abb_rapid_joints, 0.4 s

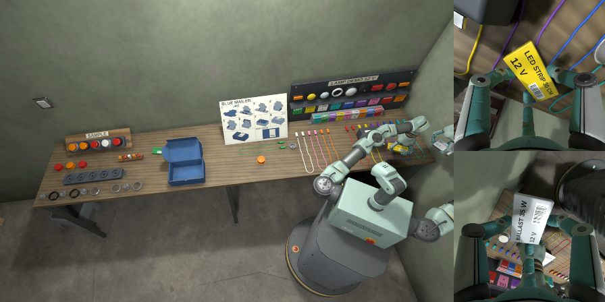R joints 118 33 -97 73 -118 132 43, 552 -240 1059, 0 0 -100, -65 76 0, 61, tips 0 -40 146, 35 19 146, -31 18 146. L joints 100 -16 -108 34 -100 105 21, 590 -103 880, 0 0 -100, 99 11 0, 53, tips 0 40 146, 26 -19 145, -26 -19 145. Torso joints 245. Base. Camera -584 263 2238, 43 35 -83, 49 -86 -10
T_ROB_R: MoveAbsJ [118.2,33.3,-97.2,73.4,-118.1,131.6,42.7], vmax, fine, tool0;
T_ROB_R: g_MoveTo 61.0;
T_ROB_R: Set_thumb [0.0,-39.6,146.3];
T_ROB_R: Set_index [35.2,19.2,146.3];
T_ROB_R: Set_middle [-31.2,17.6,146.5];
T_ROB_L: MoveAbsJ [100.5,-16.2,-108.0,34.4,-100.4,104.9,21.5], vmax, fine, tool0;
T_ROB_L: g_MoveTo 52.9;
T_ROB_L: Set_thumb [0.0,39.8,146.4];
T_ROB_L: Set_index [25.5,-18.7,145.2];
T_ROB_L: Set_middle [-25.8,-18.8,145.0];
Set_torso [245.5];
Set_base [0.0,0.0,0.0];

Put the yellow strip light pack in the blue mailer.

T_ROB_R: MoveAbsJ [118.2,33.2,-97.3,73.4,-118.1,131.6,42.7], vmax, fine, tool0;
T_ROB_R: g_MoveTo 45.9;
T_ROB_R: Set_thumb [1.0,-30.0,144.3];
T_ROB_R: Set_index [26.1,9.1,143.3];
T_ROB_R: Set_middle [-30.2,17.2,146.3];
T_ROB_L: MoveAbsJ [112.2,-5.5,-103.9,56.5,-98.1,108.8,30.4], vmax, fine, tool0;
T_ROB_L: g_MoveTo 37.7;
T_ROB_L: Set_thumb [0.0,26.7,143.3];
T_ROB_L: Set_index [21.5,-8.7,142.2];
T_ROB_L: Set_middle [-20.8,-8.8,142.0];
